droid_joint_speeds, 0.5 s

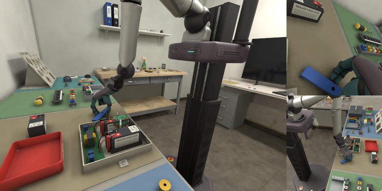R joints -4 71 -7 106 33 -31 6, 511 -70 17, 0 0 -100, 81 -59 0, 35, tips 14 21 124, 23 72 126, 6 72 126, -10 42 59, -22 40 54. Torso joints 904. Base. Camera 595 512 298, -44 -84 -31, -89 45 4

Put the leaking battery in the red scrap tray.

[0.00, -0.25, 0.04, 0.21, 0.10, -0.06, 0.09, 0.42, 0.002, -0.019, 0.002, 0.000, 0.019, 0.000, 0.000, 0.019, 0.000, 0.000, -0.004, 0.009, 0.002, -0.003, 0.010, 0.000, 0.000, 0.000, 0.000]
